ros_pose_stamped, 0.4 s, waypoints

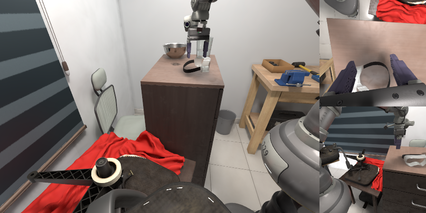R 426 -400 1243, 0 0 -100, 97 24 0, 72. Camera 426 416 1434, 21 -82 -53, -97 -22 -4
pose: {position: {x: 0.4260, y: -0.3996, z: 1.2435}, orientation: {x: -0.616, y: -0.788, z: 0.000, w: 0.003}}
gripper: {position: 0.0716}

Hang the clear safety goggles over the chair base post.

pose: {position: {x: 0.3660, y: -0.5203, z: 1.2295}, orientation: {x: -0.616, y: -0.787, z: 0.001, w: 0.001}}
